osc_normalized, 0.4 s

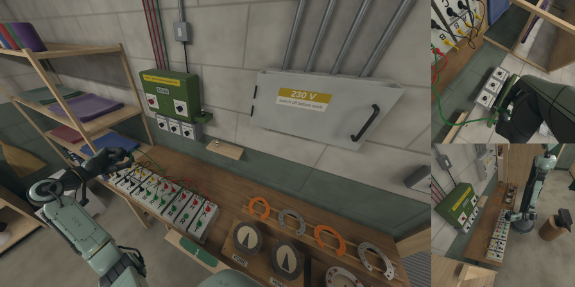R 603 -312 399, -57 -80 -18, 82 -58 0, 0, tips 22 43 129, 25 67 132, 8 54 76, -14 51 67. Base. Head -62 38. Camera 71 -76 839, 37 -70 -62, -88 -47 0

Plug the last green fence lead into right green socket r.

[-0.244, -0.357, -0.349, 0.000, 0.001, 0.018, 1.00, 0.000, 0.000, 0.000, 0.000, 0.000, 0.000, 0.000, 0.000, 0.000, 0.000, 0.000, 0.000, 0.000, 0.000, 0.000, 0.000, 0.000]
